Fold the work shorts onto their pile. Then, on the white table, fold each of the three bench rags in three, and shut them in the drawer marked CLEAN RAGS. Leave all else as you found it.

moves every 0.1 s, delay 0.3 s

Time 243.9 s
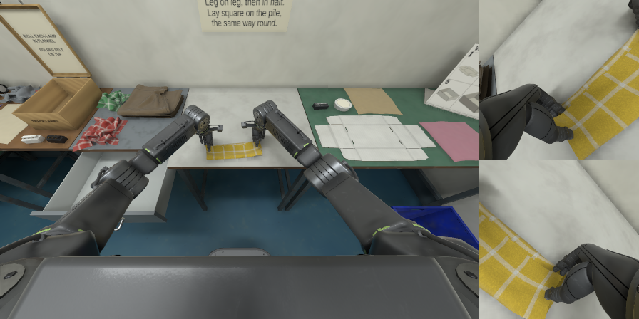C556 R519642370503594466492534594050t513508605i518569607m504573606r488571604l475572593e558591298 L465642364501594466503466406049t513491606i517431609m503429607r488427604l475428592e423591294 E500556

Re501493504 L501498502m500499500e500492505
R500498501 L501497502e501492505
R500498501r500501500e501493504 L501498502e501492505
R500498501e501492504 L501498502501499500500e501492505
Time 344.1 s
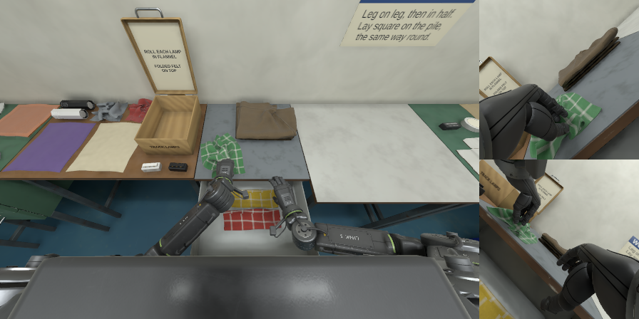C556 R531644312487580558483440578068t512499605i518580605m503580605r489580602l477579590e609596251 L489639332504589546493546411029t511482605i520440608m503440607r489440604l475439594e429622240 E500556

R479501509503499500500 L475501480511505498500
R474501511503499501500 L476501482512505498500t501500500i499501499
R470502512503498501500 L478502485511505498500
R468503514503498501500 L482504490510505499500
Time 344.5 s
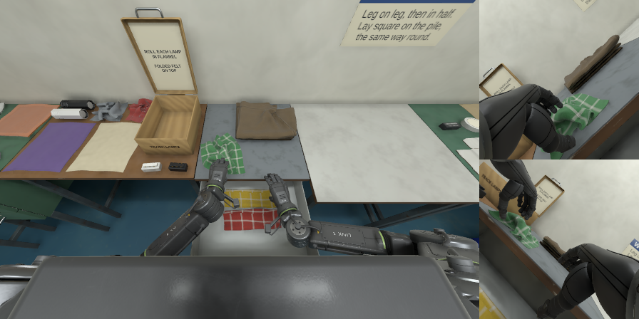C556 R526644315486578560482438576074t512496605i518583605m503583605r489583602l477583588e605599254 L483638328507583556489556418050t512492604i518430606m503430605r490430602l477428592e420620231 E500556

R467504514503498501500 L485507494507504499500
R469505514503499501500 L488510498506504499500
R472505514503499501500e475513513 L490513500505503499500e498497492
R476506513e478510513 L492515500504503499500e502499493
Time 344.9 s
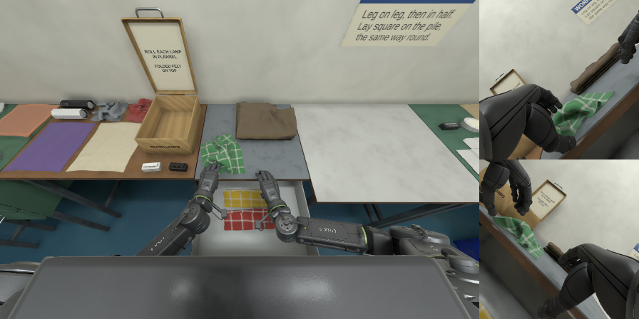C556 R517645319484576563481435574074t512496605i518583605m503583605r489583602l477583588e598605258 L476638324512576564486565426049t513492604i517431605m503430605r490430602l477428592e414616224 E500556

R480506512 L494515501504503499500
R484507512501499500500 L496513502
R486508511 L499511503
R489508511 L500509506
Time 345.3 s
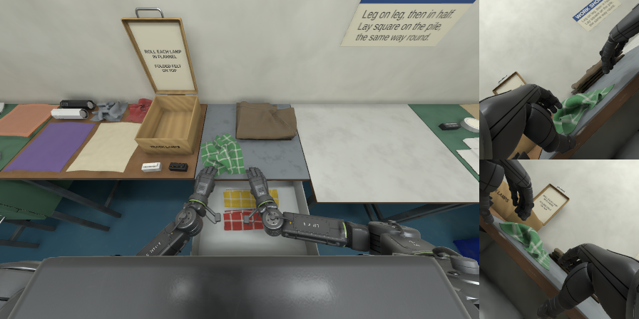C556 R508647324483574565481433572074t512496605i518583605m503583605r489583602l477583588e590609262 L473642324515572568484570430049t513492604i517431605m503430605r490430602l477428592e415616221 E500556

R491509510 L500507508
R494507508 L500505507
R497504504
hold
